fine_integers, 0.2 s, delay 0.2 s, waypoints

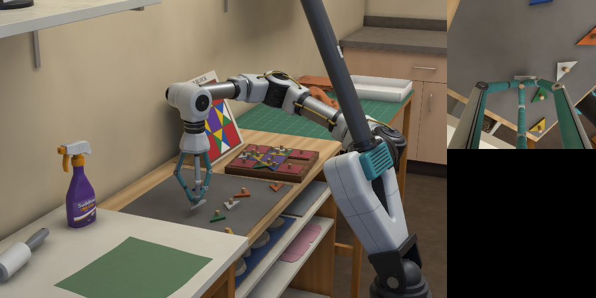R 581 132 816, 1 0 -100, -97 -25 -1, 7, tips 0 -10 199, 8 5 199, -8 5 199. Base. Camera -509 1644 1590, 52 -79 -32, -84 -55 0
58089,13234,81567,-24804,19243,-101,653,0,-959,19865,818,484,19901,-846,516,19888,0,0,0

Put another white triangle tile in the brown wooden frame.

58120,4047,84433,-22396,22022,-46,0,0,269,19458,-825,-473,19190,813,-466,19174,-2,-8,-2
